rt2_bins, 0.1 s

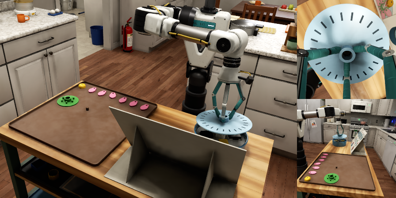R 494 224 144, 12 9 -99, 53 -85 -1, 31, tips 0 -20 198, 19 12 199, -19 12 199. Base. Camera 1444 299 728, -80 -33 -50, -41 91 5

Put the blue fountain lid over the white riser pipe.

0 128 128 127 128 128 128 232 128 128 128 128 128 128 128 128 128 128 128 128
